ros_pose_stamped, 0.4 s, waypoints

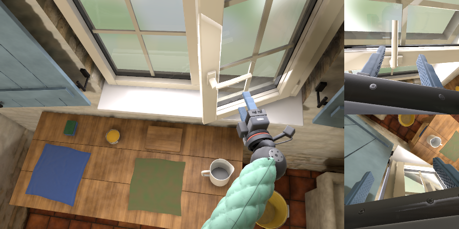R 529 -489 1868, 0 0 -100, 0 100 0, 110. L 743 -232 1672, 86 -45 -24, -15 24 -96, 59. Camera 529 90 2428, 39 -16 -91, -60 -79 -12
right_pose: {position: {x: 0.5290, y: -0.4886, z: 1.8679}, orientation: {x: 0.000, y: -1.000, z: 0.000, w: 0.002}}
right_gripper: {position: 0.1100}
left_pose: {position: {x: 0.7426, y: -0.2325, z: 1.6720}, orientation: {x: -0.359, y: 0.702, z: -0.503, w: 0.353}}
left_gripper: {position: 0.0591}

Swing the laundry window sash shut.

right_pose: {position: {x: 0.5229, y: -0.4943, z: 1.8682}, orientation: {x: 0.000, y: -1.000, z: -0.002, w: 0.000}}
left_pose: {position: {x: 0.7552, y: -0.2636, z: 1.6680}, orientation: {x: -0.399, y: 0.599, z: -0.568, w: 0.399}}
